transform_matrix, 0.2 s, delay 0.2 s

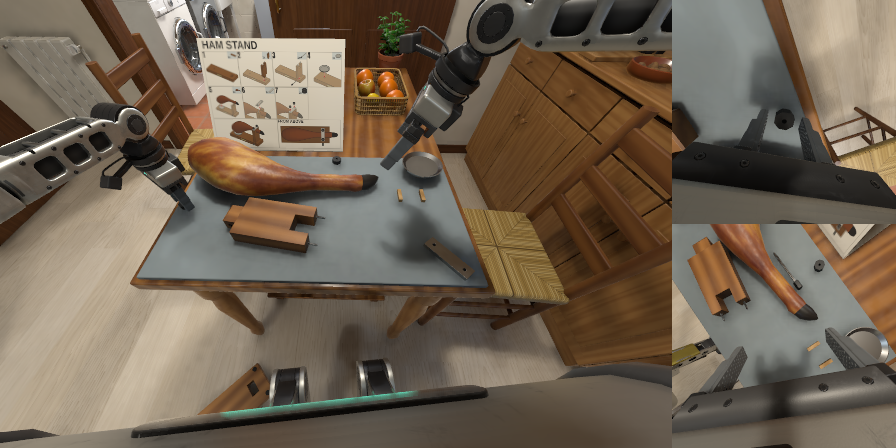R 495 -160 963, 20 36 -91, 87 -49 -1, 110. L 545 347 796, 0 0 -100, 67 75 0, 44. Base. Head -5 53. Camera 114 -7 1227, 60 -5 -80, -9 -100 0
right matrix: 0.450 0.871 0.198 0.495 0.792 -0.492 0.363 -0.160 0.413 -0.006 -0.911 0.963; gripper: 0.110
left matrix: -0.745 0.667 -0.001 0.545 0.667 0.745 0.002 0.347 0.002 0.001 -1.000 0.796; gripper: 0.044
base: 0.000 0.000 0.000
head: -0.089 0.925

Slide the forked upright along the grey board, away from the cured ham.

right matrix: 0.385 0.910 0.150 0.459 0.850 -0.414 0.327 -0.084 0.360 0.001 -0.933 0.918; gripper: 0.070
left matrix: -0.679 0.734 -0.008 0.518 0.734 0.679 0.004 0.363 0.008 -0.003 -1.000 0.850; gripper: 0.066
base: 0.000 0.000 -0.001
